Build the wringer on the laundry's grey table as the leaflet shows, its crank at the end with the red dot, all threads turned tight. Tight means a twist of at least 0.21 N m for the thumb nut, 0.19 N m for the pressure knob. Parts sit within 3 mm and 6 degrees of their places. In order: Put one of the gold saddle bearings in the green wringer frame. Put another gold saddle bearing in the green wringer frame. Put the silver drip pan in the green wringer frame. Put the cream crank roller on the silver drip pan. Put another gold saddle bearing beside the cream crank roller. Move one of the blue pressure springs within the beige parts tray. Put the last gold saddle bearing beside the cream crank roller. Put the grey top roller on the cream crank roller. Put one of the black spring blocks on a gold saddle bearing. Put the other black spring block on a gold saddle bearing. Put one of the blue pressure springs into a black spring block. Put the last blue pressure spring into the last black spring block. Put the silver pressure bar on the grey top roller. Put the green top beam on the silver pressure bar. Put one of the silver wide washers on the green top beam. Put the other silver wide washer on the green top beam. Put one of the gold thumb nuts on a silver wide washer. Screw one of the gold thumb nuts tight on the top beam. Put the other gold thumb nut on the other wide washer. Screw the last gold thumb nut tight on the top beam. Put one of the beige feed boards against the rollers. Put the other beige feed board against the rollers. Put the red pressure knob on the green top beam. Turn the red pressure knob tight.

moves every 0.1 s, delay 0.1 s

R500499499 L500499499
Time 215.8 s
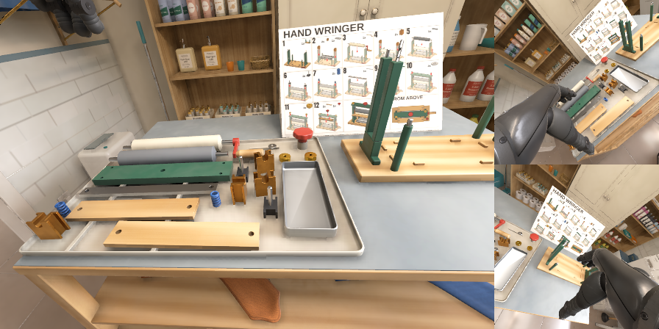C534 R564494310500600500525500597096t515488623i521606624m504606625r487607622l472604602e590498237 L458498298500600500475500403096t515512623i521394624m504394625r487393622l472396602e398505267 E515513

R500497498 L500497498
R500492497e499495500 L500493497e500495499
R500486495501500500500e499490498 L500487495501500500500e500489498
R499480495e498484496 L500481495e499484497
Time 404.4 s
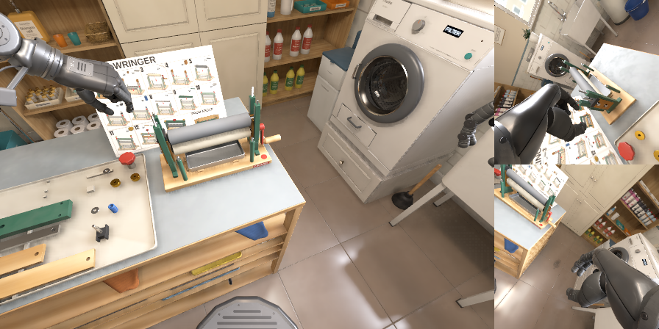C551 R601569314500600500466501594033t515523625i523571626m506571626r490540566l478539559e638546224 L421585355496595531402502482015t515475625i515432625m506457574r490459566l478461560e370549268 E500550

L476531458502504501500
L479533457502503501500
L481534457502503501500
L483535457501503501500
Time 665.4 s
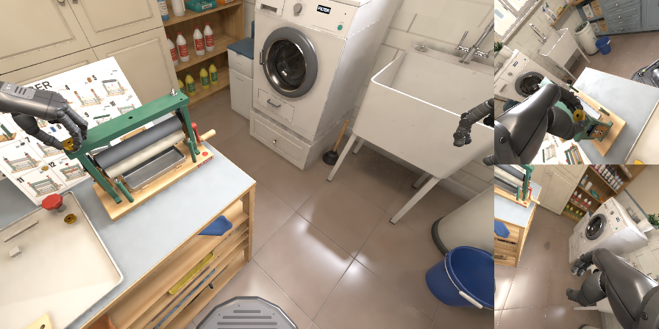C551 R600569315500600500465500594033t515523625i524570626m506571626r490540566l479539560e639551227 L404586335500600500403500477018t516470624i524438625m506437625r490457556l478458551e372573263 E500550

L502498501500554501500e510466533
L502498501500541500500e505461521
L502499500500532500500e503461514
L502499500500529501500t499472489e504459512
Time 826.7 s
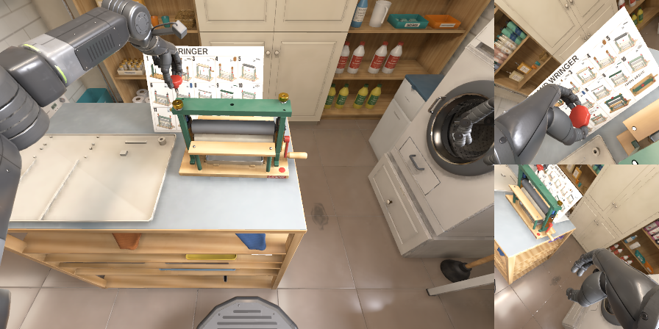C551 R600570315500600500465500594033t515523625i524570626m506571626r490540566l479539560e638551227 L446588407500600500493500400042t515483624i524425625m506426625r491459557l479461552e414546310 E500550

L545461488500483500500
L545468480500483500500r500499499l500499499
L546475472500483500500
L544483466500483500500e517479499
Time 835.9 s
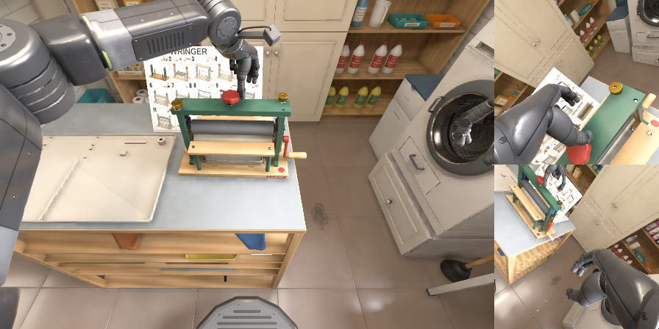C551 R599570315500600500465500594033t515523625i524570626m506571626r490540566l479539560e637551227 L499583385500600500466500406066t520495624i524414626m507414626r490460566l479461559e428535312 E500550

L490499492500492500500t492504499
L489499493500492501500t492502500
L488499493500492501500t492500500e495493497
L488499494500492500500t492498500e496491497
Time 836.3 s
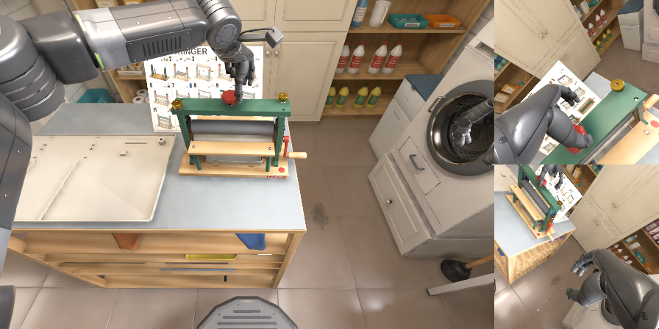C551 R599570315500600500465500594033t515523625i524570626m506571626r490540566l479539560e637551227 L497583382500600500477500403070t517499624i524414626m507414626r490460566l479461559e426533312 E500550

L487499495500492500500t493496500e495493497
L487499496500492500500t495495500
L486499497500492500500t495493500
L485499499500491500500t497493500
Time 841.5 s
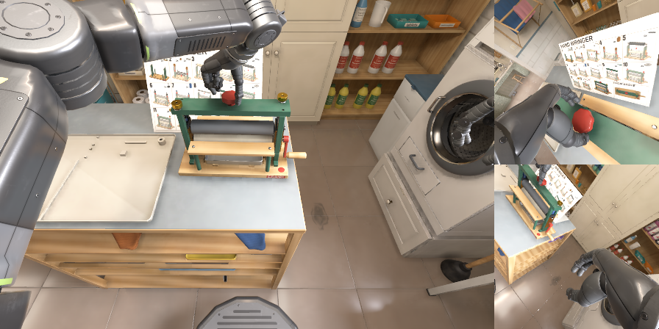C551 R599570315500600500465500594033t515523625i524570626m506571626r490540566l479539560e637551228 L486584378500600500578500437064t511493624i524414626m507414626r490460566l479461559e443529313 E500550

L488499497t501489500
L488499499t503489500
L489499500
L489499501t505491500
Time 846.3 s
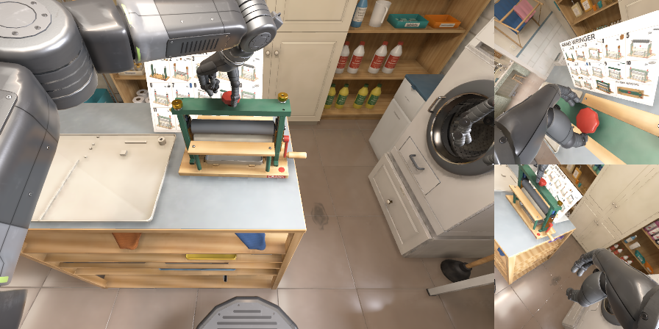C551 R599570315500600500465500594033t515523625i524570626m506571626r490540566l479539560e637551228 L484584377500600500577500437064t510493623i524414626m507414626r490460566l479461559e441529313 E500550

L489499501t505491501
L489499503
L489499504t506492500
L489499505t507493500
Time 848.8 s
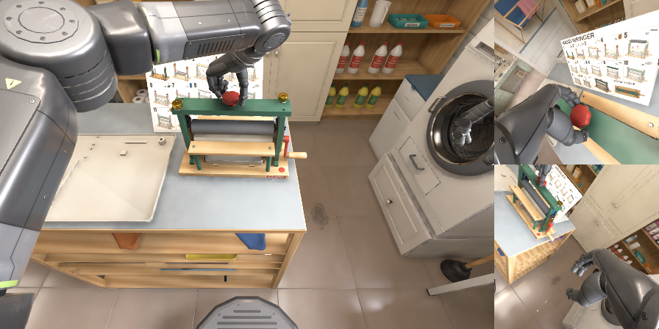C551 R599569315500600500465500594033t515523625i524570626m506571626r490540566l479539560e638551227 L490585376500600500580500441054t515488624i524418626m507418625r490460566l479461559e447530313 E500550

L499500501
L498499501500516500500t500495500i500505500m500505500e486495499
L498499501500538500500t500496500i500506500m500504500
L497499499500554500500t500501500m500499500e446491494
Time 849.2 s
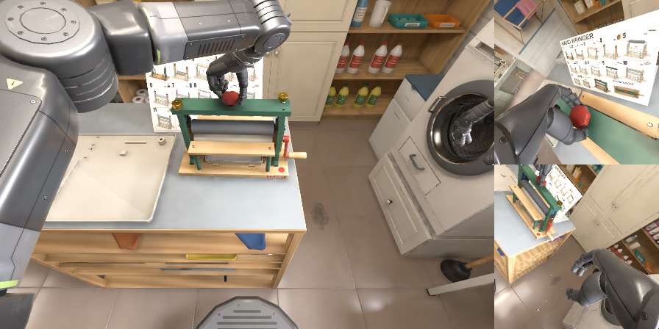C551 R599570315500600500466500594033t515523625i524570626m506571626r490540566l479539560e637551227 L490585377500600500577500436046t515484624i524423626m506423625r490460566l479461559e446530313 E500550

L498499498500559499500t500498500i500501500m500501500
L498498498500544499500t500487498i499505499m500505499r500499499l500500499
L500499499500522499500t501476496i499510498m500510498r500500497l500500497
Lt501473494i499514497m499511497l501500497
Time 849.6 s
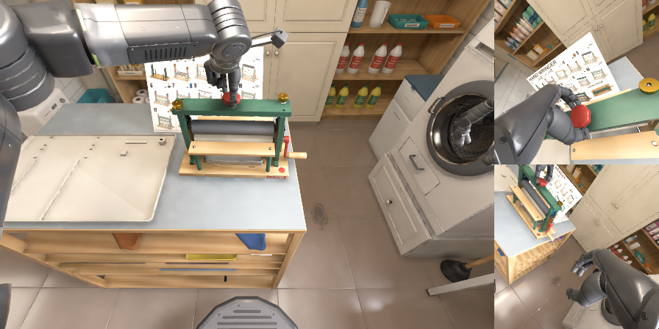C551 R599570315500600500465500594033t515523625i524570626m506571626r490540566l479539560e638551227 L490585377500600500518500402045t516484625i524424626m506424625r490460566l479461559e427529311 E500550

L501498499501501500500r500500497
Lt502473494i499516497m500512497r500500497l501499498
Ll500500498
L499499500500504499500r500500497l500500498
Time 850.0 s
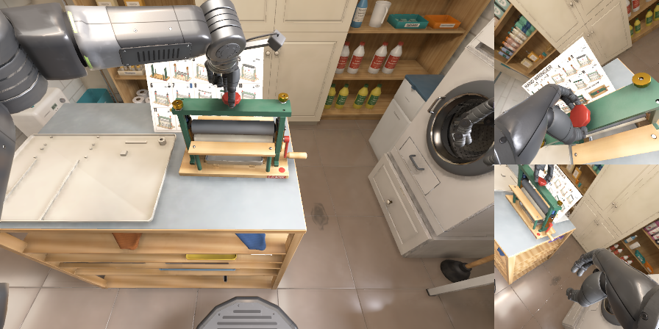C551 R600570315500600500466500594033t515523625i524570626m506571626r490540566l479539560e638551227 L490585377499600501513501401042t514482624i524424626m506425625r491460562l479460556e425529310 E500550

L500499500500515499500r500500497l500500498
L500499499500526500500e482505496
L500499499500533500500t504473493i498515497r499499498l500499498
L500499499500531500500
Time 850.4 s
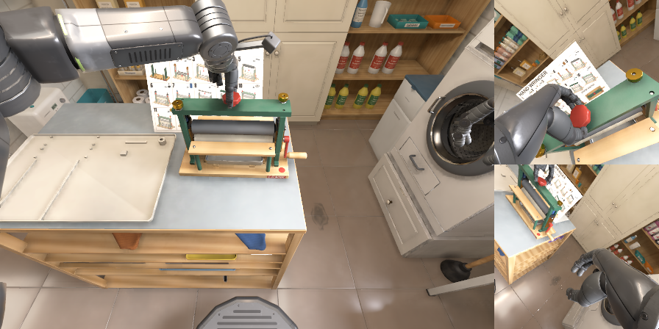C551 R600570315500600500465500594033t515523625i524570626m506571626r490540566l479539560e638551227 L490585377500600500495500400042t514483625i524425626m506426625r491460559l479460553e421531310 E500550

L500499499500519499500
Lr500499499l500499499
L500498499500501500500
hold
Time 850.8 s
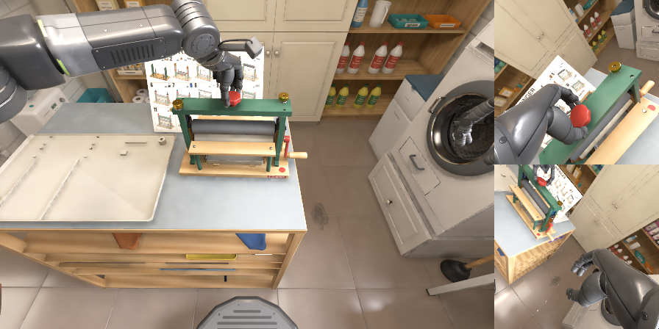C551 R600569315500600500465500594033t515523625i524570626m506571626r490540566l479539560e638551227 L490585377500600501468500405042t515483624i524425626m506426625r490459557l478459552e417533309 E500550

Lr500499499
hold
L500499499500509499500
L500499498500521500500
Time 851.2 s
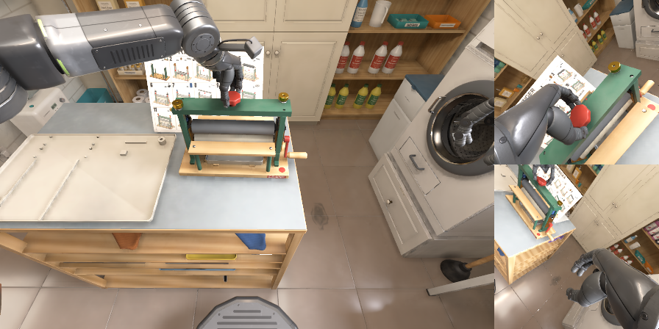C551 R600570315500600500465500594033t515523625i524570626m506571626r490540566l479539560e638551227 L490585377499600500467500406042t515483624i524425626m506426625r490458556l478458551e417533309 E500550

L500499498500531500500
L500499499500533500500e494514500
L499499499500526499500
L499498498
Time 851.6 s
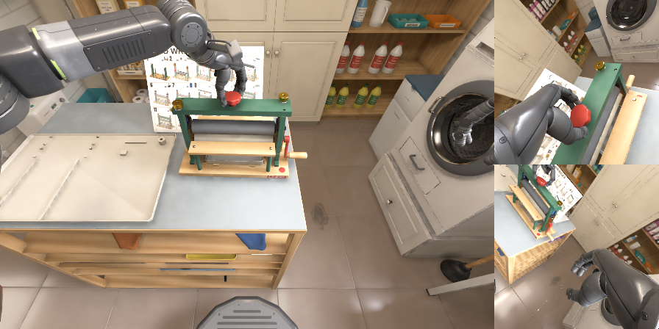C551 R600570315500600500465500594033t515523625i524570626m506571626r490540566l479539560e638551227 L490585377499600501437500422042t515483624i523425626m506426625r490458556l478458551e414538308 E500550

hold
hold
hold
L500499498499513500500
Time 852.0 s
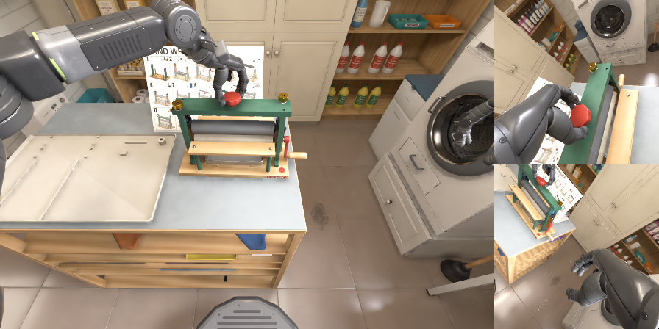C551 R600570315500600500465500594033t515523625i524570626m506571626r490540566l479539560e638551227 L490585377500600501429501430042t515483624i523425626m506426625r490458556l478458551e413540308 E500550

L500499498499526501500
L499499498500534500500
L499498498500532500500
L499498497500521500500
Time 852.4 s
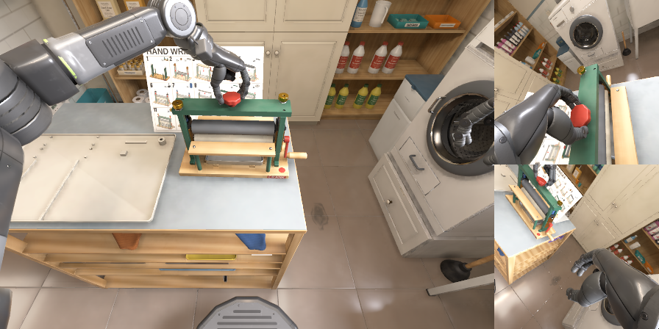C551 R600570315500600500465500594033t515523625i524570626m506571626r490540566l479539560e638551227 L490585377500600500408500461042t517483624i523424626m506426625r490458556l478458551e418546311 E500550

L499498497500510500500
hold
hold
Lt498473493r500499500
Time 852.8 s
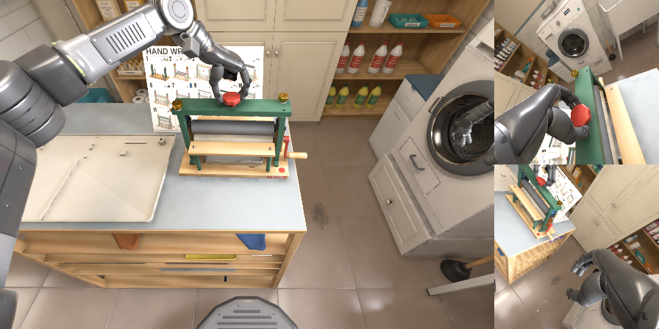C551 R600570315500600500465500594033t515523625i524570626m506571626r490540566l479539560e638551226 L490585377500600501405500469042t518482624i523424626m506426625r490458556l478458551e419547311 E500550

L499499497500505500500
L499499497500514501500
L499499497500517501500t497473493
hold
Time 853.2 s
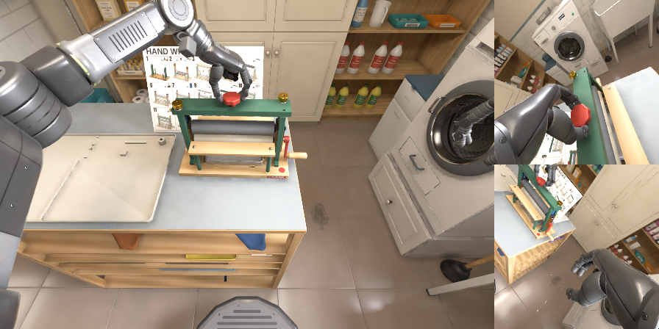C551 R600570315500600500465500594033t515523625i524570626m506571626r490540566l479539560e638551226 L490585377500600501402500479042t518482624i523424626m506426625r490457556l478458551e420547312 E500550

L499498497499504500500
hold
Lt495474493
Lt496480496i500512498m500508498
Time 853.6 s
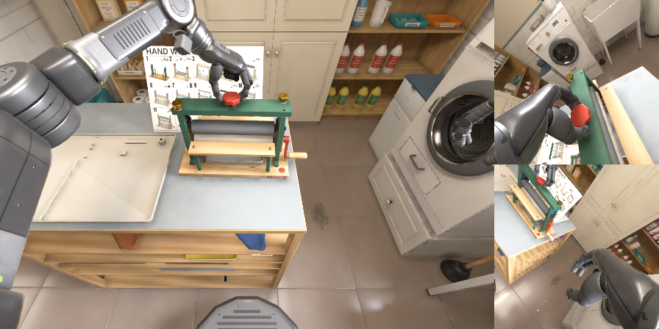C551 R600570315500600500465500594033t515523625i524570626m506571626r490540566l479539560e638551226 L490585377500600500401500484042t518482624i523424626m506426625r490457556l478458551e423548312 E500550

Lt499493499i500504499m500503499
Lt500501500i500499500m500499500
Lt500501500i500499500
Lt500501500i500498500m501498500
L498499498t501502500i500497500m500498500
Lt500505500i500495500m500494500r500501501l500501501
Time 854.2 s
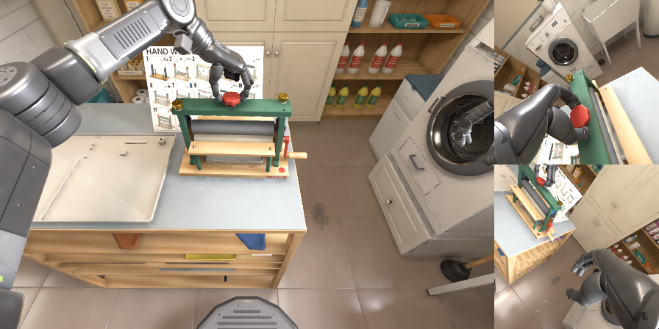C551 R600570315500600500465500594033t515523625i524570626m506571626r490540566l479539560e638551227 L490585377500600500401500485046t518485625i523423626m505424625r490457556l478458551e423548313 E500550

Lt499504500m500494500r500502504l500502504
Lt498502500i500498500m501496500r500501503l500501503
Lt498499500m501499500r500501507l501502504
L499499499500497500500t498499500r500501505l501502503
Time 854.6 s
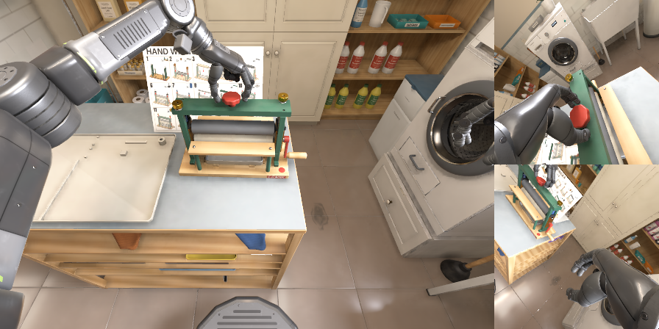C551 R600570315500600500465500594033t515523625i524570626m506571626r490540566l479539560e638551227 L490585377500600500401500485056t517489625i523418626m506418625r490459559l478460554e423548313 E500550

L499499500501482500500r500501505l501501503e483488495
L499499500501465500500
L498498499501454500500l500500501
L499498497500454499500r500500501l500500501e485473491
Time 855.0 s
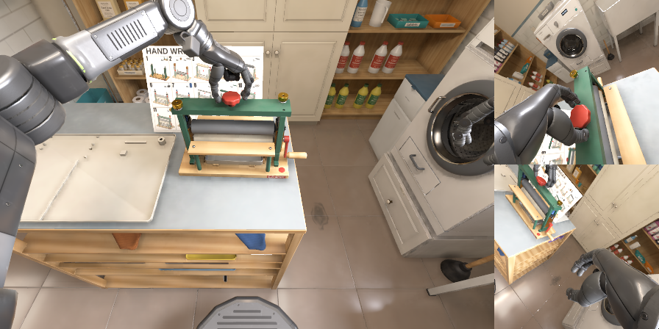C551 R600570315500600500465500594033t515523625i524570626m506571626r490540566l479539560e638551227 L490585377499600500407499463055t515488625i523418626m506418625r490460565l479461558e418544311 E500550

L499498498500455499500l500500501
L499499499500455499500
L500499500500454500500l500500501e513480500
L500499500500451500500e519490504
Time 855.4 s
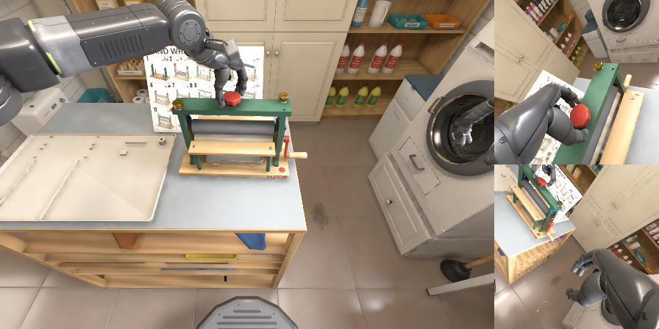C551 R600569315500600500465500594033t515523625i524570626m506571626r490540566l479539560e638551227 L490585377500600500452500413055t515488625i523418626m506418625r490460566l479461559e416532308 E500550

L499499500500446500500
L499499499501448500500
L499499499501466500500
hold
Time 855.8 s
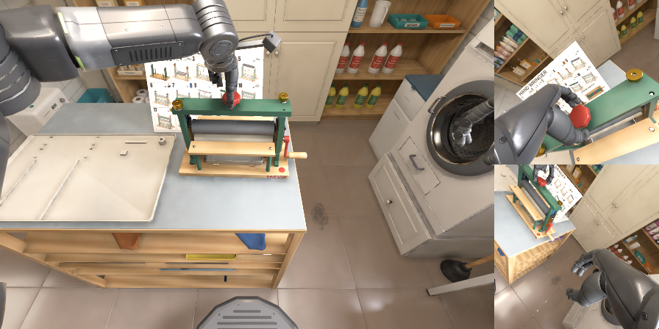C551 R600570315500600500465500594033t515523625i524570626m506571626r490540566l479539560e638551227 L490585377500600500510500400055t515488625i523418626m507418625r490460566l479461559e424530310 E500550

hold
L498499499
Lt500499500m500501500
Lt500495500i500504500m500505500
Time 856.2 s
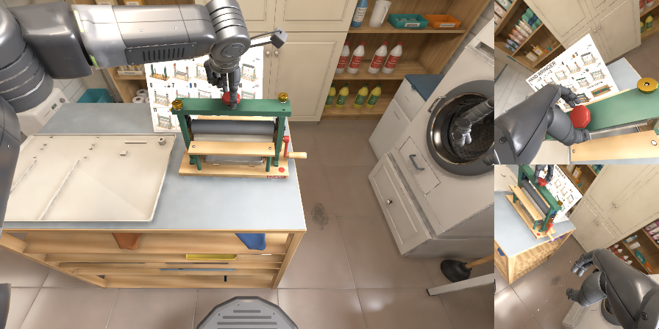C551 R599570315500600500465500594033t515523625i524570626m506571626r490540566l479539560e638551227 L490585377500600501522501402055t515488625i523418626m507418625r490460566l479461559e427529311 E500550

hold
Lt500495500i500505500m500505500
Lt500501500i501505500m500505500
Lt500501500i501506500m500502500
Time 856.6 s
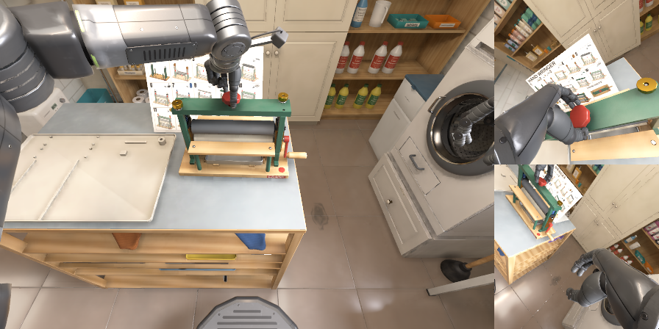C551 R600570315500600500465500594033t515523625i524570626m506571626r490540566l479539560e638551227 L490585377500600500522500402047t515484625i523422626m506423625r490460566l479461559e427529311 E500550

Lt500498500i500502500
Lt501487498i499506498m500505498r500500498l500499499
Lt501477496i499510498m499510497r500500497l501500497
Lt502473494i499513497m499512496l501499497
